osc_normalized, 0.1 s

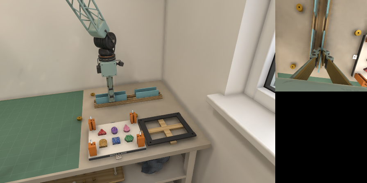R 857 163 847, 0 0 -100, -59 -81 0, 5. Base. Camera 263 -578 1404, 65 58 -48, 66 -75 -3

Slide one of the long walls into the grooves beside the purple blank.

[0.000, 0.000, 0.036, 0.000, 0.000, 0.000, 1.00, 0.000, 0.000, 0.000]
